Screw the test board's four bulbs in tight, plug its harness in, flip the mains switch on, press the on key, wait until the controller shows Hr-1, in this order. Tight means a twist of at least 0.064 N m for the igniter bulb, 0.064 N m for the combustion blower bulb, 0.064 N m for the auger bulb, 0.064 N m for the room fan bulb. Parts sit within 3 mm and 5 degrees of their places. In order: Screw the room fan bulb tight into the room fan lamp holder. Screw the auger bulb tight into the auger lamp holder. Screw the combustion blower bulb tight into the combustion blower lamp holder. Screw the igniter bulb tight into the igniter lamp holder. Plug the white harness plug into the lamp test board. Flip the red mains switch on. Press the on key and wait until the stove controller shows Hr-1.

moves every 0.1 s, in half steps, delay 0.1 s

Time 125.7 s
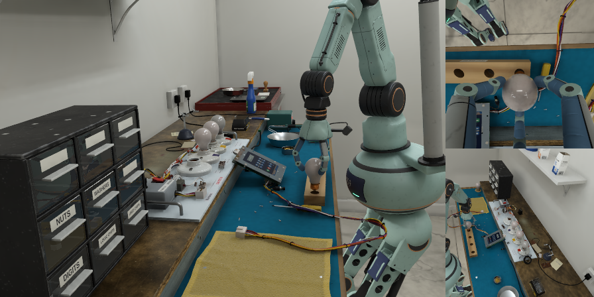C515 R566601559500600500432500427056t500465646i531518646m468518646e608475602

R459418510501470498500
R436428516500454500500
R418444522500440500500
R404456526502428501500
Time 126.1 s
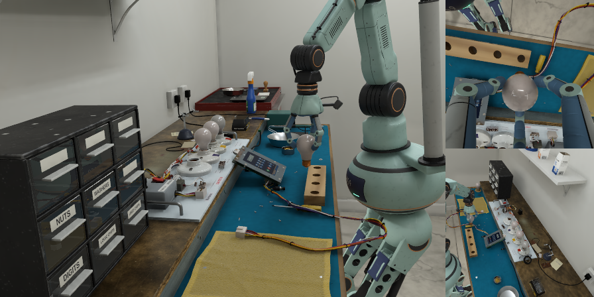C515 R557583561500600499449499414056t500465646i531518646m468518646e613472609

R395466526502422501500
R393472527500420500500
R392478529500420500500
R390482530501418503500
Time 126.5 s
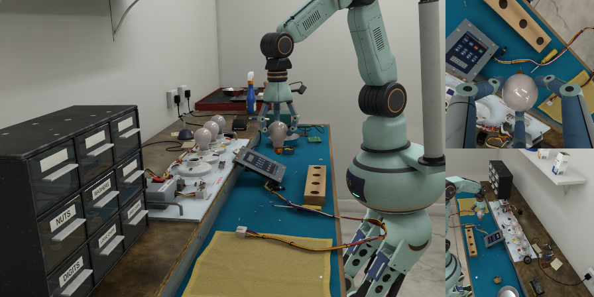C515 R533574568501600499510499400056t500465646i531518646m468518646e601476605

R390488529501418503500
R389492528500416500500m517489494
R390498529500418500500
R390500529499418502500
